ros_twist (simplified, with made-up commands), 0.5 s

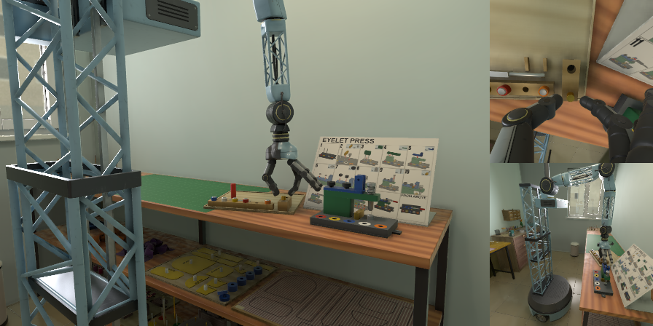R 618 -51 81, 2 -5 -100, 38 -92 5, 30, tips 0 -28 176, 30 125 157, 0 26 178, -30 124 157. Base. Camera -396 -732 332, 76 64 -12, 65 -76 -1

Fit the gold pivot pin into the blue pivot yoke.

twist: {linear: {x: 0.001, y: 0.000, z: -0.025}, angular: {x: 0.00, y: 0.00, z: 0.00}}
gripper: {position: 0.021}
thumb: {thumb_x: 0.000, thumb_y: 0.010, thumb_z: 0.000}
index: {index_x: 0.000, index_y: 0.000, index_z: 0.000}
middle: {middle_x: 0.000, middle_y: -0.011, middle_z: 0.000}
ring: {ring_x: 0.000, ring_y: 0.000, ring_z: 0.000}
cmd_vel: {linear: {x: 0.000, y: 0.000}, angular: {z: 0.000}}
